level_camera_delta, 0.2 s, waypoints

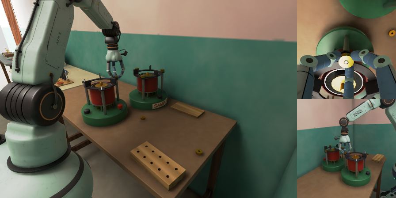R -195 286 929, 0 100 1, 35 1 -94, 21, tips 0 -19 146, 16 8 145, -13 14 146. Base. Camera 506, -1 43 90, 100 2 0

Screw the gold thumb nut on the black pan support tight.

R499499500500501500485t500508497i491499496m507489495 B500500500
